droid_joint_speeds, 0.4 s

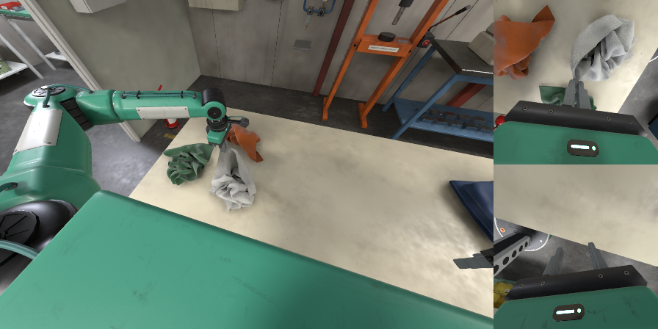R joints 70 105 -81 131 87 -78 -2, 328 -499 1021, 1 0 -100, 48 -88 0, 50. L joints 81 54 -91 117 79 -84 -25, 514 241 989, 5 0 -100, -100 -3 -5, 5. Torso joints 711. Base. Head 17 54. Camera 123 21 1491, 55 17 -82, 30 -95 0

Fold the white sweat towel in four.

[0.00, 0.00, 0.00, 0.00, 0.00, 0.00, 0.00, 0.55, 0.23, -0.08, 0.16, 0.16, 0.21, -0.23, 0.18, 0.96, -0.002, 0.000, 0.000, 0.000, 0.00, 0.00]
